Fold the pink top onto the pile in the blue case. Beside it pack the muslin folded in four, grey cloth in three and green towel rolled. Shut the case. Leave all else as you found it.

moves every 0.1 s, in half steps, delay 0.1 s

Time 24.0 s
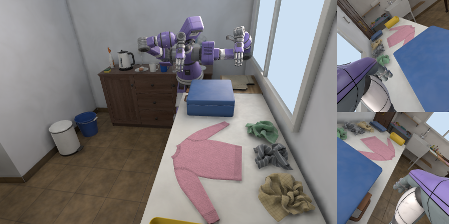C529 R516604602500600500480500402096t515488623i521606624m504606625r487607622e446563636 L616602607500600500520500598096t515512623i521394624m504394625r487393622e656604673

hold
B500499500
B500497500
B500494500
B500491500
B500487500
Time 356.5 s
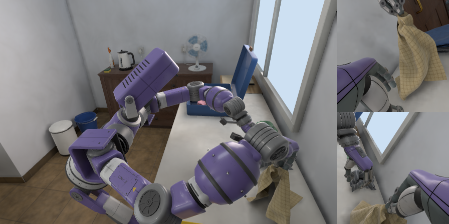C529 R575611359517598512578479559000t514546624i522549625m506553626r487547622e486603321 L581641401513598484438520576040t515481624i521426625m504426625r487425622e529606495

hold
hold
hold
hold
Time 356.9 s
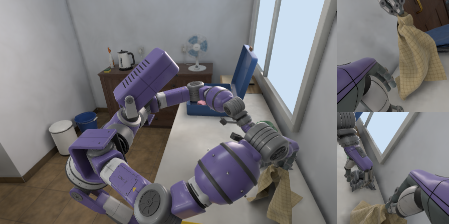C529 R575611359517598512578479559000t514546624i522549625m506553626r487547622e486603321 L581641401513598484438520576040t515481624i521426625m504426625r487425622e529606495

hold
hold
hold
hold
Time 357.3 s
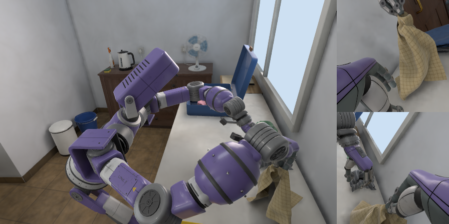C529 R575611359517598512578479559000t514546624i522549625m506553626r487547622e486603321 L581641401513598484438520576040t515481624i521426625m504426625r487425622e529606495

hold
hold
hold
hold
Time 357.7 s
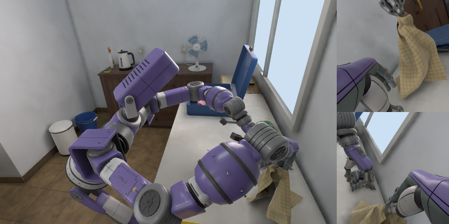C529 R575611359517598512578479559000t514546624i522549625m506553626r487547622e486603321 L581641401513598484438520576040t515481624i521426625m504426625r487425622e529606495

hold
hold
hold
hold
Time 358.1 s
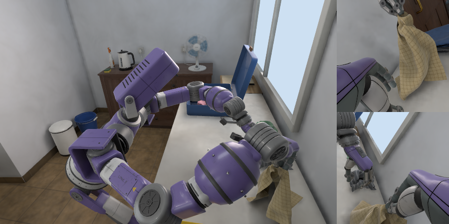C529 R575611359517598512578479559000t514546624i522549625m506553626r487547622e486603321 L581641401513598484438520576040t515481624i521426625m504426625r487425622e529606495

R500502500 L498500499t500499500m500501500r500501500
R499512496 L489502495503498503500i500501500
R499524489 L478506489505498504500
R501534484 L466508483508498507500
R502540480 L458510481510498507500
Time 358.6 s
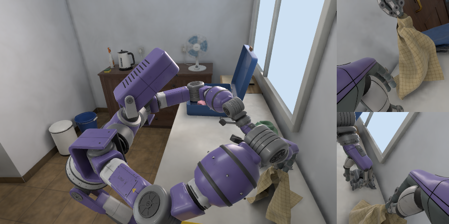C529 R575614358517598512578479559000t514546624i522549625m506553626r487547622e485605319 L578642400511599487437517576038t515480624i521427625m504427625r487426622e530605494

R500542479 L457510478510496507500
R500544479 L458512479510496509500
R500544479 L457512478510496509500
R502542480e488514490 L458512481510496509500
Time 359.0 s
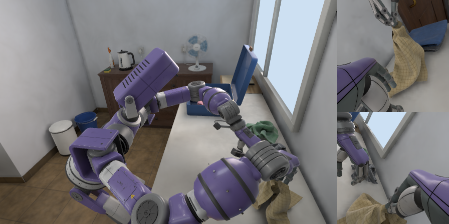C529 R575623353517598512578479560000t514546624i522549625m506553626r487547622e483610317 L569644396505600494434508575038t515480624i521427625m504427625r487426622e531603489

R501534484 L464508482508496507500
R500526487 L473506487506498506500
R500514494 L485502493
R501506498
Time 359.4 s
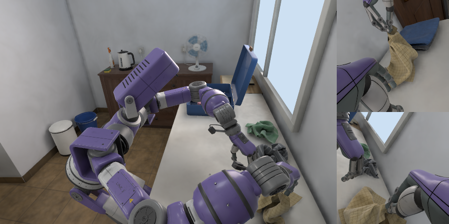C529 R575629350517598512578479559000t514546624i522549625m506553626r487547622e482612316 L562646393500600500433500574038t515480624i521427625m504427625r487426622e531602485

hold
L500500500
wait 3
R500496500 L499500502t500501500i500499500m500499500r500499500
R501484504503504499500 L501496509497496503500t500506500i500494500m500494500r500494500
